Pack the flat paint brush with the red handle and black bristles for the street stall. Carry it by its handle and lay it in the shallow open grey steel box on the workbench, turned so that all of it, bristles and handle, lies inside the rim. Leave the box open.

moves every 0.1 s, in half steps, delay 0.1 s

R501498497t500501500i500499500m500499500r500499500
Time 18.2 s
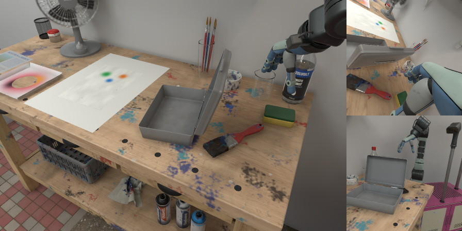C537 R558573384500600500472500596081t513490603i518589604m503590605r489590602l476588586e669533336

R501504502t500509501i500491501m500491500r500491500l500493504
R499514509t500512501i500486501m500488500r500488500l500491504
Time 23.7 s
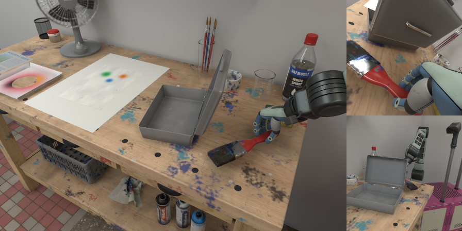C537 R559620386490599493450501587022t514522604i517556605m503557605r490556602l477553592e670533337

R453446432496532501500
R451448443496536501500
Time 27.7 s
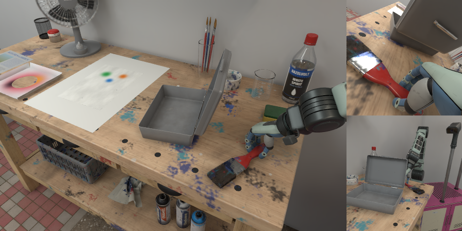C537 R555631382491599492432500573022t514523604i517557605m503557604r489557602l477556592e664533339

Rt500518494
R502498499
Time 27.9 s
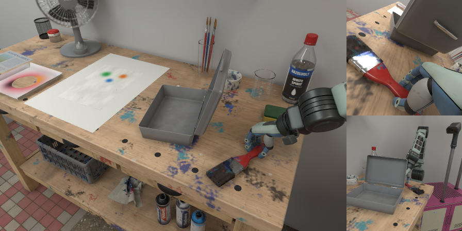C537 R555631382491599492432500573022t514523604i518557605m503557604r489557602l477554592e664533339

R502488499t499519494
R499472498
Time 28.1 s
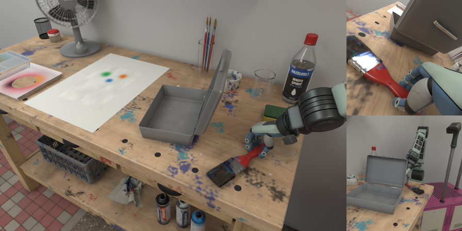C537 R555630383491599492432500573021t514523604i518556605m503557605r489557602l477553592e664533338

R495448493500502500500
R492430490500508500500
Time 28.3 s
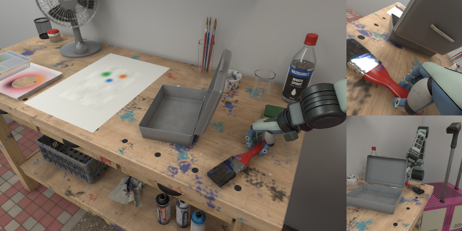C537 R554625382491599492432500574022t513522604i518556605m503557605r489557602l477553592e667533337

R482424481498520501500
R473426474498530501500
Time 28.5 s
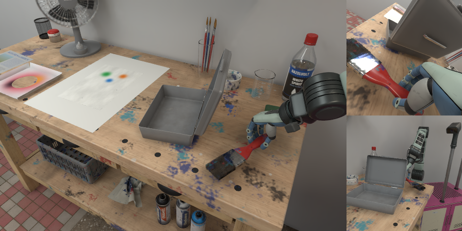C537 R553617380491599492438501578022t513522604i518556605m503557605r489557602l477553592e668533336

R471438472497534499500
R473450472496534500500
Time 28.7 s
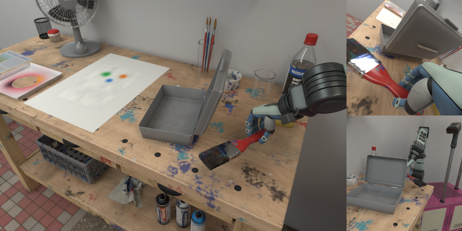C537 R549610378490599492449502586022t513522604i518556605m503557605r489557602l477553592e667533336

R473460474496534501500
R473464474498536501500
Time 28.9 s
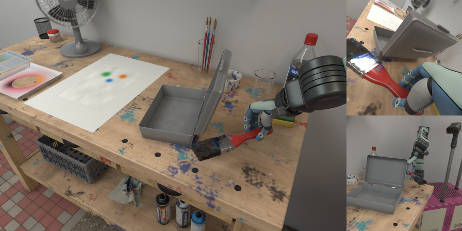C537 R547606375489599492457503590022t513522604i518556605m503557605r489557602l477553592e666533336

R474468476498536501500
R476472477496534501500
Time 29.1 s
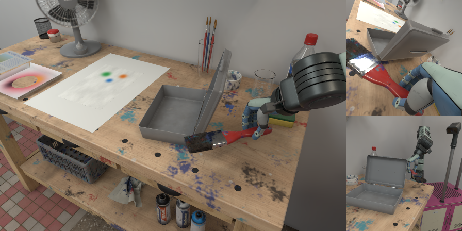C537 R544603373488599492470504595022t513522604i518556605m503557605r489557602l477553592e662533337

R475474479496534501500
R472474483498536501500t498519494
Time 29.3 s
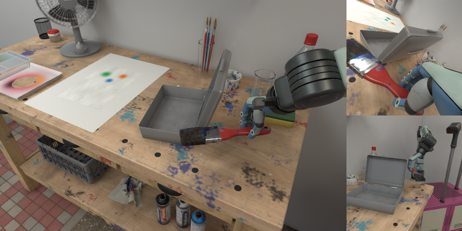C537 R541600370486599492483505598022t513522604i518556605m503557605r489557602l477553592e658533339

R470476483498536501500
R469480486496536501500
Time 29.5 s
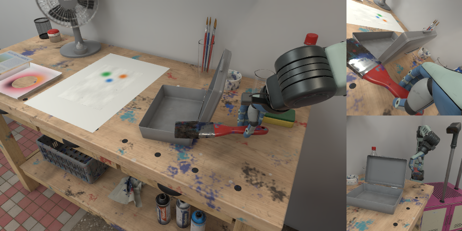C537 R537597368485599494501506600022t513522604i518556605m503557605r489557602l477553592e650534341

R469482490496534501500
R465484492498534501500
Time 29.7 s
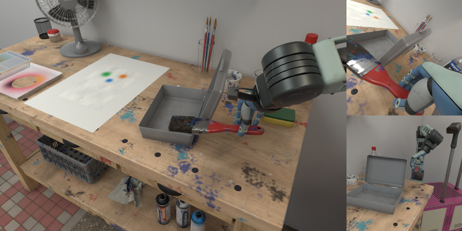C537 R534595367483598494514508599022t512522604i518556605m503557605r489557602l477553592e644535343

R464488494499536503500
R464490496497536503500
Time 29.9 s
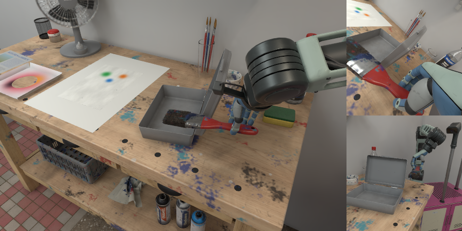C537 R529594367482598496527509596022t512522604i518556605m503557605r489557602l477553592e637537345

R466490500497534503500
R465492502499534503500
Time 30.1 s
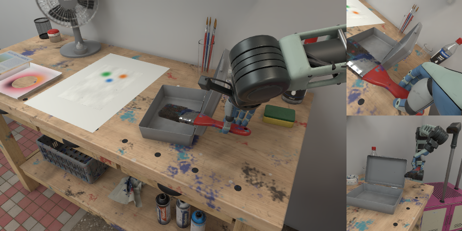C537 R525593367481598497539510591022t512522604i518556605m503557605r489557602l477553592e631539346

R465496504499536503500e439522501
R465498504499534503500
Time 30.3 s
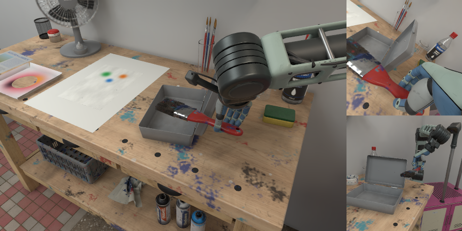C537 R522592368480598499549511587022t512522604i518556605m503557605r489557602l477553592e627540347

R464498507500534504500
R464500511500536504500
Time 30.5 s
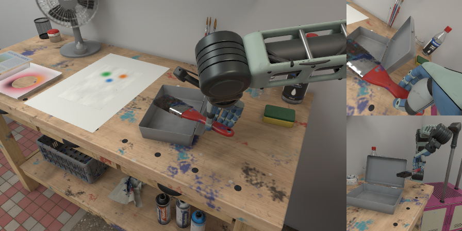C537 R518592368479598501559512580022t512522604i518556605m503557605r489557602l477553592e621543347

R464502511499536503500
R464504511499534503500
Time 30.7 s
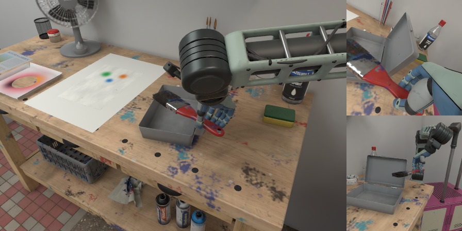C537 R513593370478597504572513568022t512522604i518556605m503557605r489557602l477553592e610548348

R464504518500534504500
R463506520500536504500
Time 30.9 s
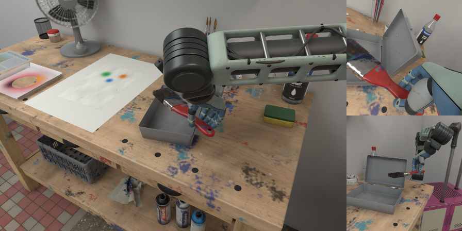C537 R509593372477597507580515558022t512522604i518556605m503557605r489557602l477553592e604552349

R463510527501536504500
R464512530501534504500
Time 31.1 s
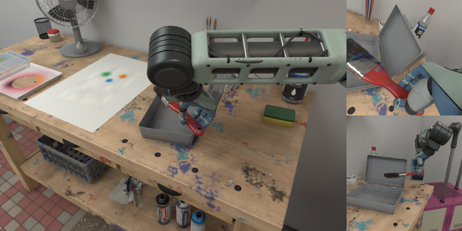C537 R506594375477597509586516549022t512522604i518556605m503557605r489557602l477553592e600555350

R466516540501534504500
R466522553501534504500e437560513
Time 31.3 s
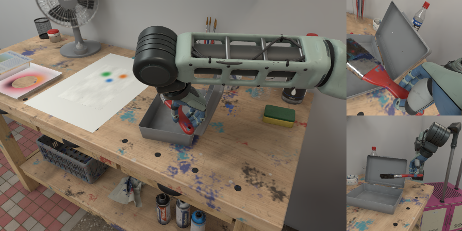C537 R501596379477597512591517537022t512522604i518556605m503557605r489557602l477553592e593560351

R470530564501528504500e442558511
R478532568501520502500e453552511
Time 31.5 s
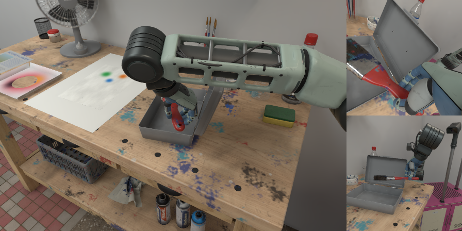C537 R497599385478596515595518525022t512522604i518556605m503557605r489557602l477553592e586567353

R487530569501512502500e468540518
R495524555
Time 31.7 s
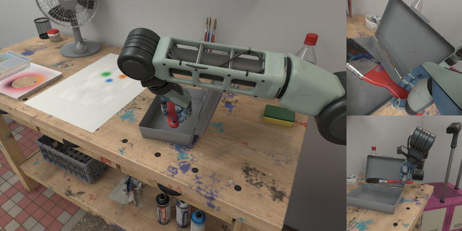C537 R495604395479596517597518518022t512522604i518556605m503557605r489557602l477553592e579575356

R502514540
R504508522
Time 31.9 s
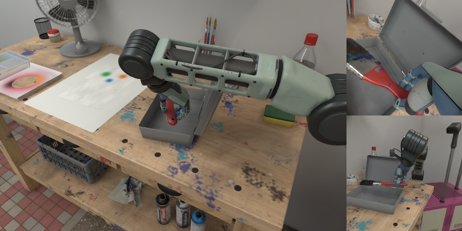C537 R495606400478596517597518518022t512522604i518556605m503557605r489557602l477553592e579576358

R503502509
hold
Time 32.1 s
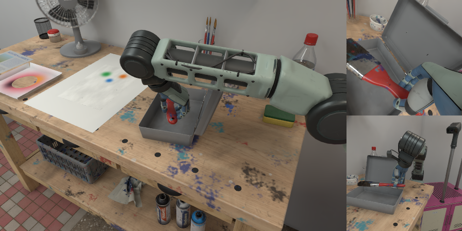C537 R495607401478596517597519518022t512522604i518556605m503557605r489557602l477553592e579576358

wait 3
R504496499
hold
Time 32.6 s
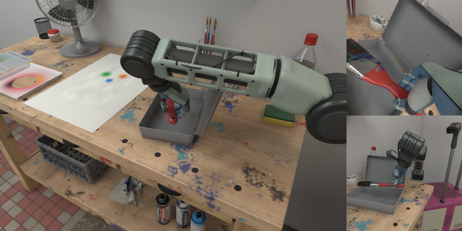C537 R495607401478596517597518518022t512522604i518556605m503557605r489557602l477553592e579576358

hold
hold
Re495502487
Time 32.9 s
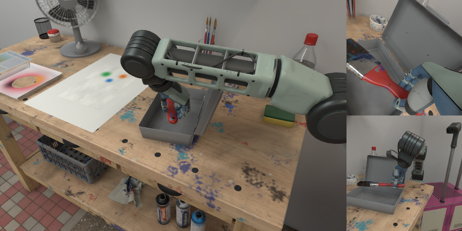C537 R495607401478596517597518518022t512522604i518556605m503557605r489557602l477553592e579576358

R504496499e492504473
Re491506469
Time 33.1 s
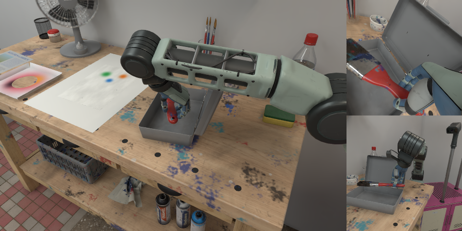C537 R495607401478596517597518518022t512522604i518556605m503557605r489557602l477553592e578576356

Re490508472
Re484512463
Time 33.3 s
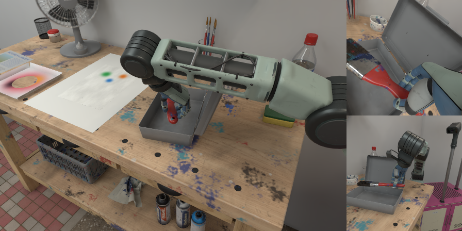C537 R495607401478596517597518519022t512522604i518556605m503557605r489557602l477553592e578576355

Re479518450
R502496499e473524439
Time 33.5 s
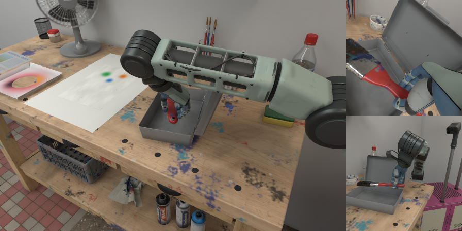C537 R495607401478596517597518519022t512522604i518556605m503557605r489557602l477553592e578576355

Rt500519494m501495498r501496499e467530429
Re473528439
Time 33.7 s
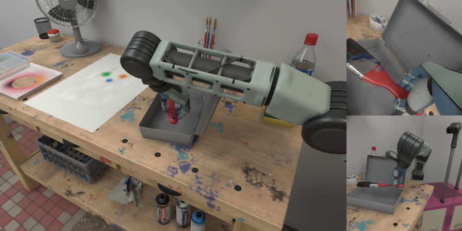C537 R495608402479596517597518518022t512522604i518556605m503557605r489557602l477553592e577577352

Re482522464
Re485520478
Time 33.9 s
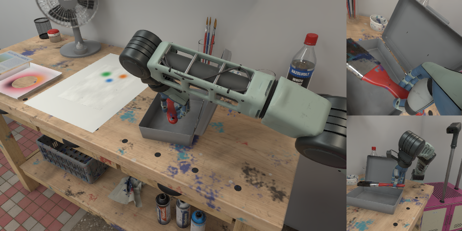C537 R495607401478596517596518519022t512522604i518556605m504557605r490557602l477553592e573581344

R504496500e483522478
R504496500e482524481
